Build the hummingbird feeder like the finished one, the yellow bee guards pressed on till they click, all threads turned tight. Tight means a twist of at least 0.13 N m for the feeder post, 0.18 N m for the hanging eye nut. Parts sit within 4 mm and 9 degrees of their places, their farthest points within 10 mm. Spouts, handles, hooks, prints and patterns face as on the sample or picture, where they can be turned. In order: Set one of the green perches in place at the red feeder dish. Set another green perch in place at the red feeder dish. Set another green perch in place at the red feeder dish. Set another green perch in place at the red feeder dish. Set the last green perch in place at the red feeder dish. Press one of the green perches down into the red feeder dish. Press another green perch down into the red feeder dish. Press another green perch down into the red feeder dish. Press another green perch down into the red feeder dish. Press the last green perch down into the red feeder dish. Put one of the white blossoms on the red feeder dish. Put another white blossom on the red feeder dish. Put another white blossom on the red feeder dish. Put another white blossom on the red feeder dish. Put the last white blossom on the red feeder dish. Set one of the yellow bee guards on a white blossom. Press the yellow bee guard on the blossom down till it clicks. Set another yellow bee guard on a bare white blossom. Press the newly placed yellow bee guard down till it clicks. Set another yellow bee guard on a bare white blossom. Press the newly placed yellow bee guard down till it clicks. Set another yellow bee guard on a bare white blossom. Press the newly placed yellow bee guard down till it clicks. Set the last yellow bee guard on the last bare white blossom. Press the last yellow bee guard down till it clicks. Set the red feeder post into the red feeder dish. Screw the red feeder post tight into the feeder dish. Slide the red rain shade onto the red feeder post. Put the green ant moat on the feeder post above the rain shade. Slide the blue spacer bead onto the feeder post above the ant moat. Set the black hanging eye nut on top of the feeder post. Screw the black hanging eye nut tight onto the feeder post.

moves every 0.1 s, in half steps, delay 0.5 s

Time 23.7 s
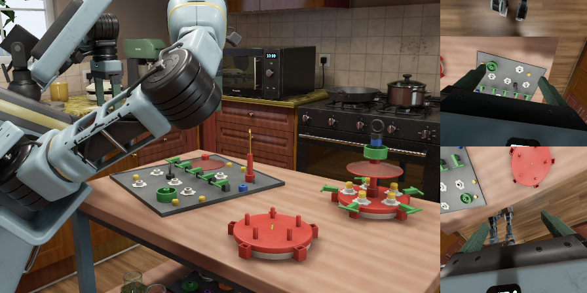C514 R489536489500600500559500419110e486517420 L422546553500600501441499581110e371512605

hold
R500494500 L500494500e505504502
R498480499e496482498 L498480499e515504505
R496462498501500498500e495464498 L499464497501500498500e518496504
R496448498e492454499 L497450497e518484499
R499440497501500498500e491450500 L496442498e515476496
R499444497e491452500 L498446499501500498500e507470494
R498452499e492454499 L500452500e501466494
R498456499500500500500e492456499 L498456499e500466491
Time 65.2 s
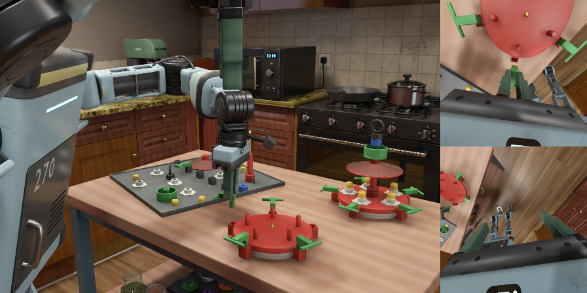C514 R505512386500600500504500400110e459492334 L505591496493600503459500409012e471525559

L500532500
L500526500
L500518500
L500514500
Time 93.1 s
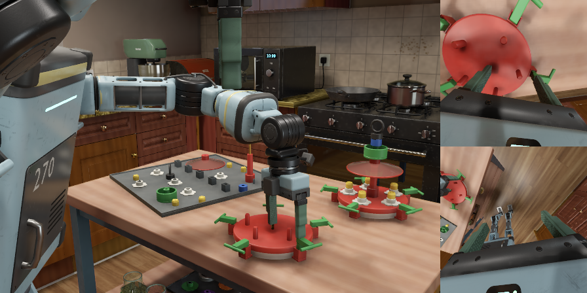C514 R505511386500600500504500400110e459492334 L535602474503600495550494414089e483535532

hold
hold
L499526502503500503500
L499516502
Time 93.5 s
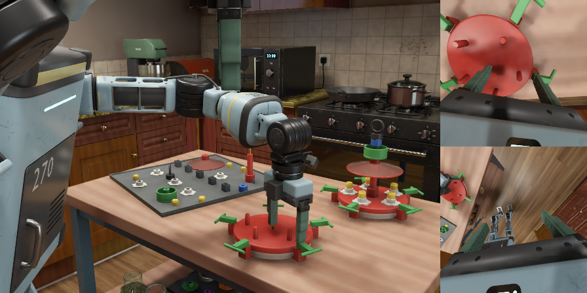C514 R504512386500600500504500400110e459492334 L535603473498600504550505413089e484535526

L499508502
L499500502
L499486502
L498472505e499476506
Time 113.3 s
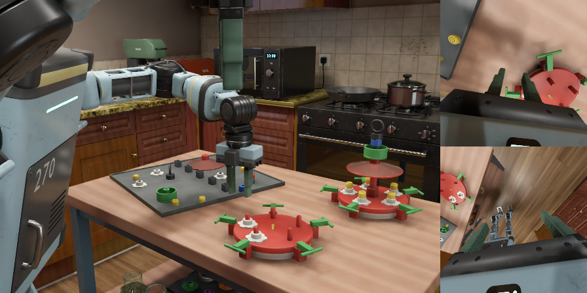C514 R505511386500600500504500400110e460493334 L511597519500600501584500445036e459529573

L484508606
L482508606500498500500
L482508606
L484508606500498500500
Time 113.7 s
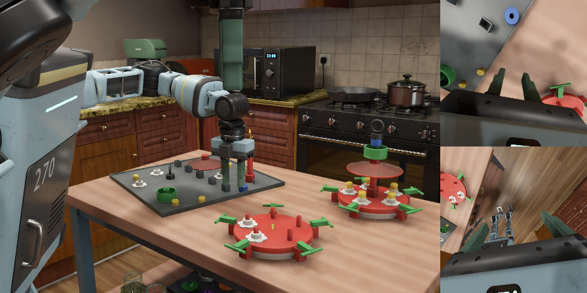C514 R505512386499600500504500400110e460493334 L507599542499600501585501447036e445529583

L484508605502498501500
L483506602502496501500
L484506587
L489504561
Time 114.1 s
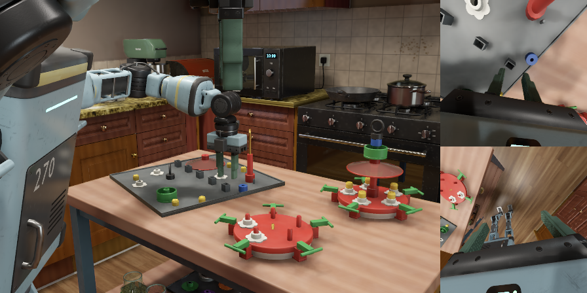C514 R505512386499600500504500400110e459492334 L503601565499600500585501448036e432531590

L495502535e497494501
hold
hold
hold
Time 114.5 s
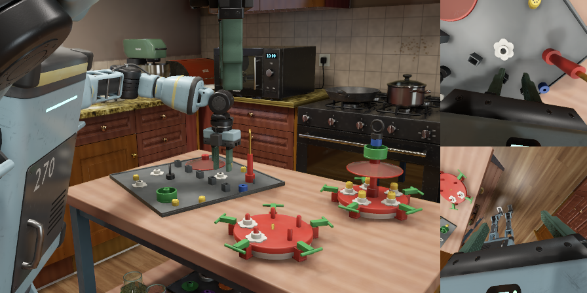C514 R505512386499600500504500400110e459492334 L499602587499600500586501450036e425532592

hold
L500520500
L500540500
L500540500
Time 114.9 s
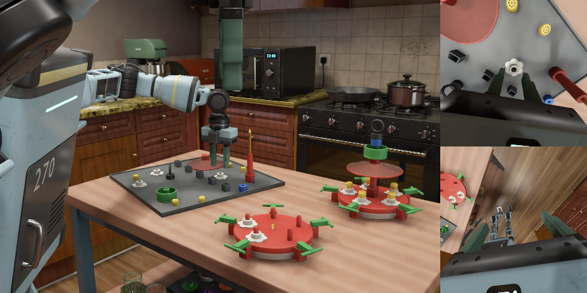C514 R505512386499600500504500400110e459492334 L497603596499600500587501450036e423531592

L500526500
L500516500
L498510499
hold
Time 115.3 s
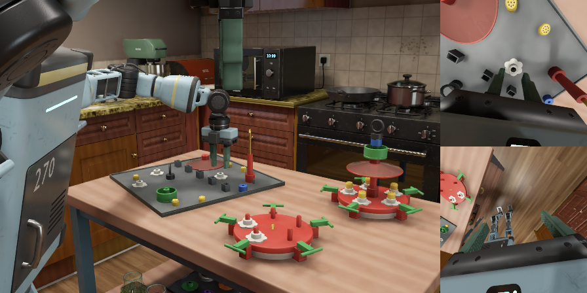C514 R505512386500600500504500400110e459492334 L497604596499600500587501450036e423532592

hold
L502500501500500500481
hold
L500500500
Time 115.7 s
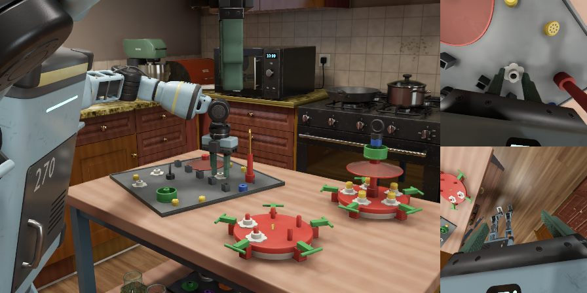C514 R505512386499600500504500400110e460492334 L497611596499600500587501450036e425533592

hold
hold
hold
hold
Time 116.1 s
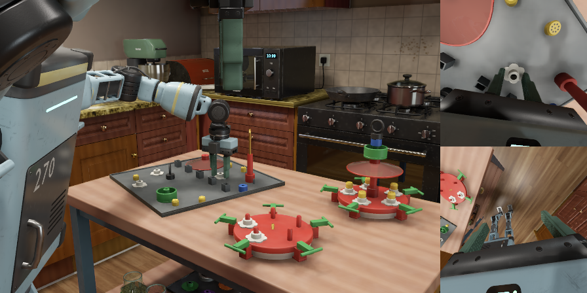C514 R505512386499600500504500400110e459492334 L497611596499600500587501450029e425533592

L501488498
L503476493500498500500
L510464472500494500500
L516460448500492500500
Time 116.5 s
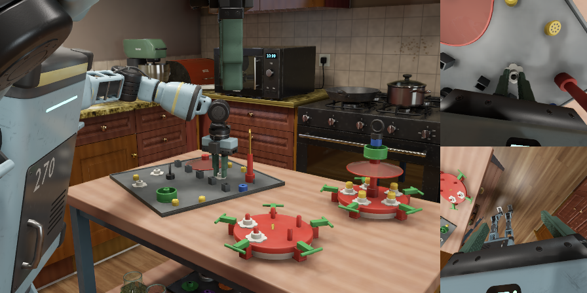C514 R505512386499600500504500400110e459492334 L497611596499600500587501450019e425533592

L527464424500488500500
L531472409500486500500
L535478402500484500500e544488484
L534484399500482500500e550486481
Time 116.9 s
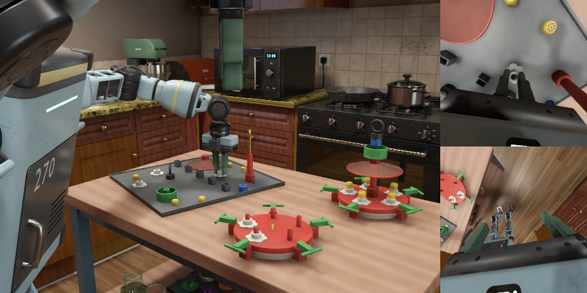C514 R505512386499600500504500400110e459492334 L498608595499600500587501451019e425533592

L534488399500482500500e556490477
L532494398499484502500e558496473
L534494399497484501500e560496468
L535492400498482499500e562494464
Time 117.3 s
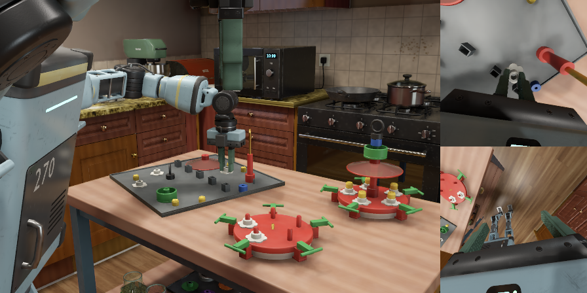C514 R505512386499600500504500400110e459492334 L504601578499600501591501459019e429531591

L534496399500482500500e564496458
L532498398500484500500e565498452
L535490400500484500500
L533494401500484500500
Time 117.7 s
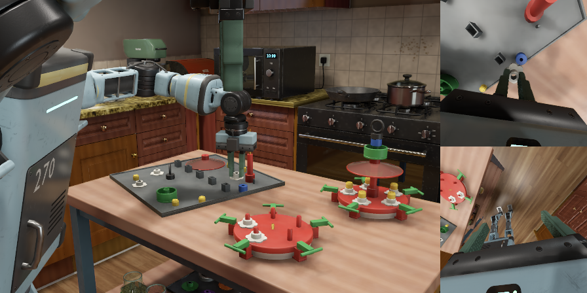C514 R505512386499600500504500400110e460493334 L511599556499600501596502471019e441529586

L534498399500484500500
L535494400498482499500e560496434
L532494403500484500500e555494430
L531496411500486500500e548498431
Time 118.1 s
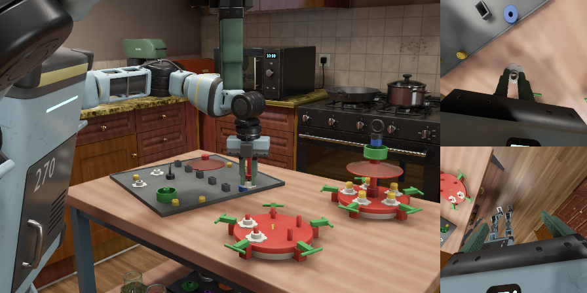C514 R505511386500600500504500400110e460492334 L519597535499600501599501484019e454528577

L524496430500488500500
L515502456500492500500
L507500479
hold
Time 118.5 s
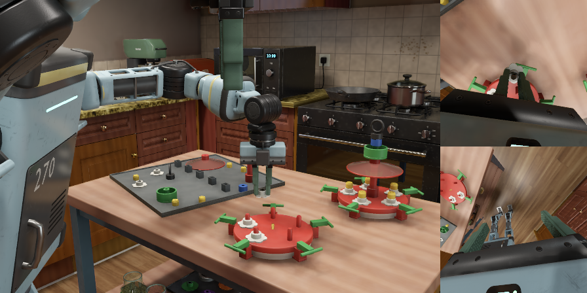C514 R505512386499600500504500400110e459492334 L526596513498600501600502497019e468528563

hold
hold
L500506500
L500512500500504500500
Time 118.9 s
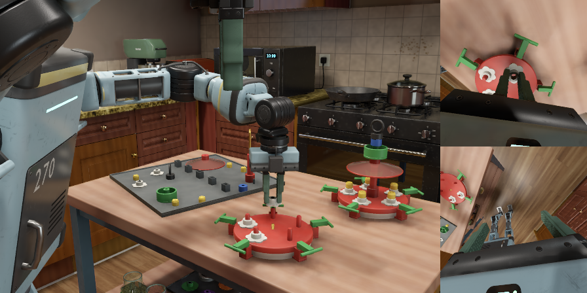C514 R505512386499600500504500400110e460493334 L531596500498600501600502504019e476528551

L500516500
L500514500
L500514500
L500516500
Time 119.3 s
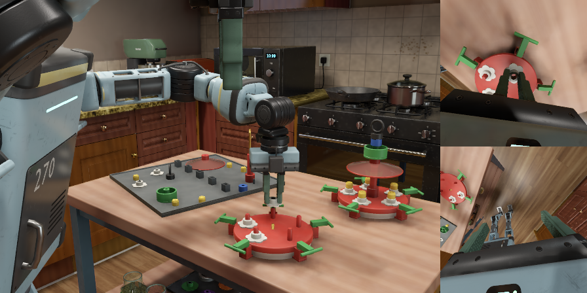C514 R505512386500600500504500400110e460492334 L531596500499600501600501504019e476528551

L500520500
L500522500
L500520500
L500516500
